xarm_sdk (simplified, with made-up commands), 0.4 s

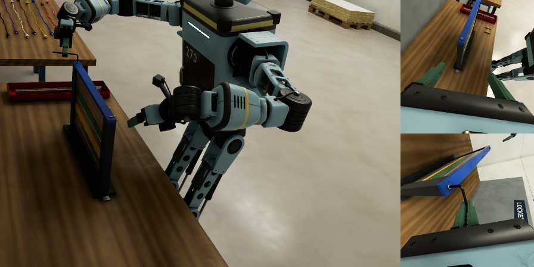R 544 -225 342, 22 85 -49, 10 48 87, 4. L 443 377 380, 10 -74 -66, -99 -12 -1, 100. Base. Camera 889 1297 946, -49 -72 -49, -87 46 20
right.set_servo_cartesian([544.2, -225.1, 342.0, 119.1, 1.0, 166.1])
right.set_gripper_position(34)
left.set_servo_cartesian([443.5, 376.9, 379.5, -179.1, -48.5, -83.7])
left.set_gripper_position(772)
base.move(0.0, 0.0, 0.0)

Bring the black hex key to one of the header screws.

right.set_servo_cartesian([538.3, -240.5, 341.9, 119.3, 0.6, 150.1])
right.set_gripper_position(0)
left.set_servo_cartesian([443.7, 376.6, 379.7, -179.1, -48.4, -83.7])
base.move(0.1, 0.0, 0.0)
